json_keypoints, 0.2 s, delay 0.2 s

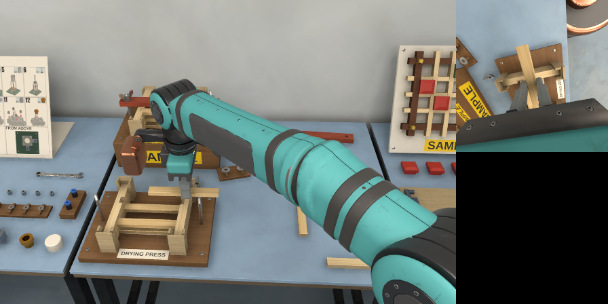R 492 267 146, 0 -1 -100, -99 14 0, 19. Camera -200 213 802, 78 -5 -63, -8 -100 -2
{"arm": {"points": [492.6, 268.2, 266.0, 511.3, 264.8, 145.9, 472.7, 270.2, 146.1]}}

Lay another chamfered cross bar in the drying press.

{"arm": {"points": [543.9, 351.7, 221.7, 559.0, 349.6, 101.6, 528.2, 354.0, 101.7]}}
